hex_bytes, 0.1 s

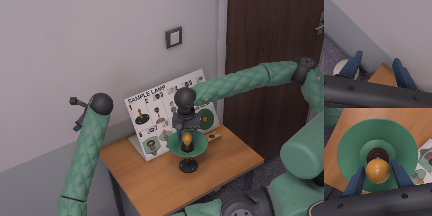R 30 1053 1148, 0 100 0, -99 0 14, 53. L -392 935 1147, -56 71 42, 46 -15 87, 63. Camera 1220, -4 61 79, 100 7 0

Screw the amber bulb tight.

80080080080080080084E8007FF8008008008006E2
